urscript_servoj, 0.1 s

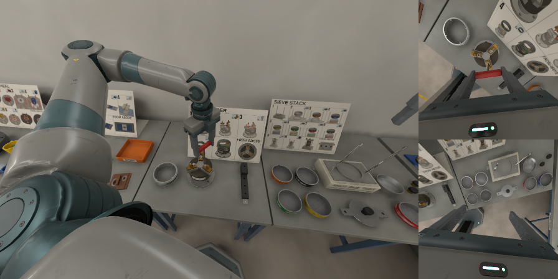R joints 129 45 -108 94 -62 98 -133, 582 -294 474, 0 0 -100, 0 -100 0, 128. L joints 106 54 -103 135 96 -83 154, 438 242 244, 0 0 -100, 96 -27 0, 74. Torso joints 775. Base. Camera 125 41 681, 60 34 -72, 49 -87 0
servoj([2.2532, 0.7779, -1.8852, 1.6380, -1.0875, 1.7163, -2.3222]) # right
rq_move(0) # right
servoj([1.8511, 0.9364, -1.8046, 2.3507, 1.6818, -1.4466, 2.6881]) # left
rq_move(108) # left
set_torso([0.775])
set_base([0.000, 0.000, 0.0000])

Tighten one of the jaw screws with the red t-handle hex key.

servoj([2.2536, 0.7786, -1.8853, 1.6403, -1.0879, 1.7159, -2.3207]) # right
servoj([1.8525, 0.9393, -1.8265, 2.3595, 1.6645, -1.4320, 2.7118]) # left
rq_move(128) # left
set_base([0.000, 0.000, 0.0002])
